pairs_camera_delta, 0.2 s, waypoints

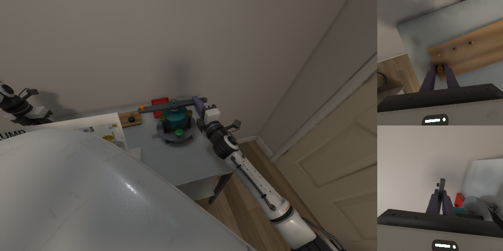R 30 -111 564, -33 -70 63, 0 67 74, 13. L -671 39 643, -1 60 80, 99 -8 7, 28. Base. Head 35 48. Camera 1366, 0 -67 -74

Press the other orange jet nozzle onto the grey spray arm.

R: position x=+0 y=+0 z=+0 rotation rx=+0.0 ry=-0.1 rz=+0.1 grip=-13 | L: position x=+0 y=+1 z=-1 rotation rx=+0.0 ry=-0.3 rz=-0.4 grip=-21 | base forward=+0 left=+0 turn_left=+0.0 | head pan=-0.1 tilt=+0.0
